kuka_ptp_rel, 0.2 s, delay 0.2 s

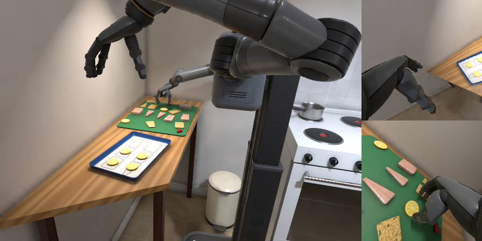R joints -24 68 2 99 62 -35 8, 442 -567 65, 0 0 -100, 100 -7 0, 55, tips 16 11 123, 27 82 125, 6 82 124, -13 40 66. L joints 98 144 -78 129 -69 70 -172, 361 365 465, -1 0 -100, -100 0 1, 96, tips 17 13 122, 29 -106 123, 6 -107 125, -18 -107 121. Torso joints 811. Base. Camera 127 940 603, 12 -91 -40, -99 -15 5

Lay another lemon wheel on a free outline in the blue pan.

R: PTP_REL {A1 1.75, A2 -1.78, A3 -2.70, A4 -2.36, A5 -1.08, A6 1.12, A7 -0.96}
L: PTP_REL {A1 -0.01, A2 0.00, A3 -0.06, A4 -0.02, A5 -0.01, A6 -0.04, A7 -0.04}
